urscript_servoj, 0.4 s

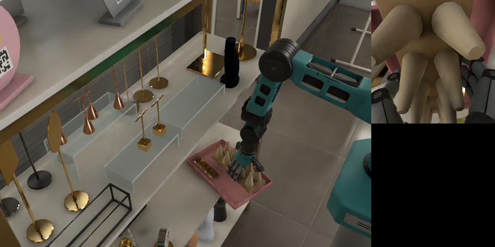R joints -1 74 104 1 -4 -66, 474 -1 70, 10 -2 -99, 39 92 2, 78, tips 0 -49 122, 19 44 123, 0 44 123, -19 44 123. Camera 121 938 1196, 40 -62 -67, -84 -54 0
servoj([-0.0096, 1.2936, 1.8144, 0.0168, -0.0665, -1.1606])
rq_move(67)
set_thumb([0.000, -0.049, 0.122])
set_index([0.019, 0.044, 0.123])
set_middle([0.000, 0.044, 0.123])
set_ring([-0.019, 0.044, 0.123])

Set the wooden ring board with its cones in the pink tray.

servoj([0.0097, 1.3425, 1.7263, 0.0154, -0.0340, -1.2318])
rq_move(103)
set_thumb([0.000, -0.016, 0.119])
set_index([0.019, 0.027, 0.122])
set_middle([0.000, 0.026, 0.122])
set_ring([-0.019, 0.027, 0.123])
